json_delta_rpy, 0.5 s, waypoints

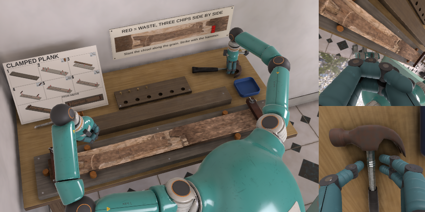R 591 -536 -10, 2 -1 -100, -82 57 -2, 28, tips 0 -24 145, 12 21 147, -12 22 147. L 448 330 261, 2 -42 -91, 14 -90 42, 0, tips 0 -23 125, 12 28 79, -12 28 79. Base. Camera -308 624 1376, 51 -39 -77, -61 -80 0

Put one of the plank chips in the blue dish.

{"right": {"position": {"x": 0.0, "y": 0.1, "z": 29.7}, "grip": 0.24, "thumb": {"thumb_x": 0.0, "thumb_y": -0.2, "thumb_z": -0.1}, "index": {"index_x": 0.0, "index_y": 1.6, "index_z": 0.0}, "middle": {"middle_x": 0.0, "middle_y": 1.8, "middle_z": 0.0}}, "left": {"thumb": {"thumb_x": 0.0, "thumb_y": 21.3, "thumb_z": 10.5}, "index": {"index_x": 0.0, "index_y": -40.2, "index_z": 35.9}, "middle": {"middle_x": 0.0, "middle_y": -38.2, "middle_z": 35.9}}, "base": {"forward": 0.2, "left": 0.2, "turn_left": 0.0}}
